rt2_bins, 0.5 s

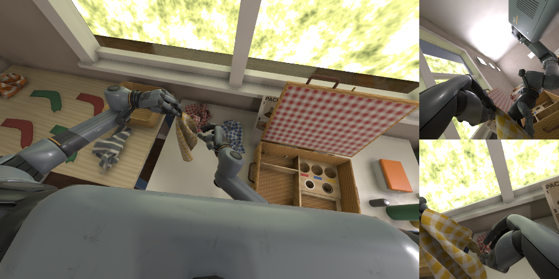R 445 72 1010, 30 78 -55, 93 -36 0, 16, tips 17 31 123, 25 63 125, 6 63 125, -13 40 67. L 451 161 1131, -1 -78 -62, -1 62 -78, 0, tips 14 -39 124, 24 -48 124, 6 -51 125, -14 -43 56. Base. Head 6 63. Camera 113 6 1602, 45 5 -89, 10 -99 0

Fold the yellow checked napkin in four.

0 128 130 124 131 127 120 211 128 128 128 128 128 128 128 128 128 128 128 128 128 128 128 128 128 128 255 128 128 128 128 128 128 128 128 128 128 128 128 128 128 128 128 128
